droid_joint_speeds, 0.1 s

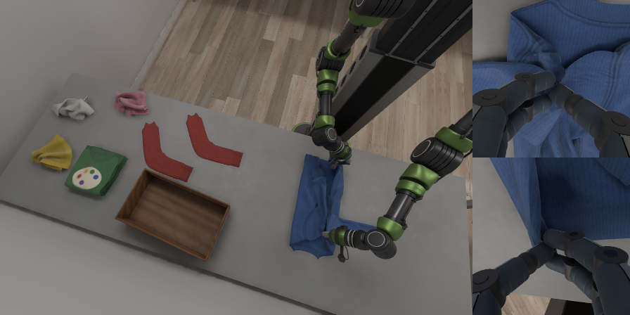R joints -13 -23 109 60 -74 98, 299 -26 830, -3 34 -94, -9 -94 -34, 0, tips 0 -6 144, 12 2 146, -12 0 145. L joints -15 35 49 39 -73 102, 651 3 858, 0 0 -100, 9 -100 0, 0, tips 0 7 145, 12 -5 147, -12 -5 147. Torso joints 699. Base. Camera 796 -367 1835, -32 -12 -94, -37 93 1

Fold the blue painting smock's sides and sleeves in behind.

[0.08, -0.01, -0.01, 0.01, -0.06, -0.06, 1.00, 0.000, 0.000, 0.000, 0.000, 0.000, 0.000, 0.000, 0.000, 0.000, -0.07, 0.06, -0.11, 0.00, 0.08, 0.03, 1.00, 0.000, 0.000, 0.000, 0.000, 0.000, 0.000, 0.000, 0.000, 0.000, 0.000, 0.000, 0.000, 0.00]
